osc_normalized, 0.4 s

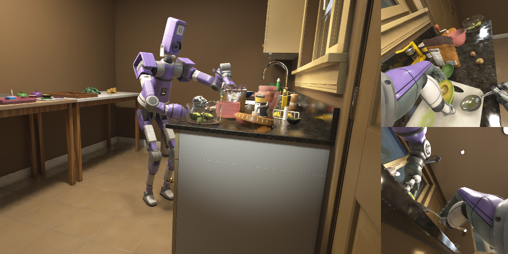R 579 -4 946, 100 -10 2, -4 -17 98, 0, tips 15 38 124, 21 51 126, 4 51 124, -12 49 122. L 650 104 988, -4 -17 -98, -97 23 0, 67, tips 14 -3 124, 24 -84 125, 6 -85 125, -10 -40 64. Base. Camera 1826 -1089 1099, -78 60 -19, 61 79 4

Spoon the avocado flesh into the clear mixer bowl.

[0.006, 0.000, -0.001, 0.015, -0.044, 0.000, 1.00, 0.000, 0.000, 0.000, 0.000, 0.000, 0.000, 0.000, 0.000, 0.000, 0.000, 0.000, 0.000, -0.050, -0.037, 0.005, 0.006, -0.022, 0.032, -0.08, 0.000, 0.000, 0.000, 0.000, 0.000, 0.000, 0.000, 0.000, 0.000, 0.000, 0.000, 0.000, 0.000, 0.000, 0.000]
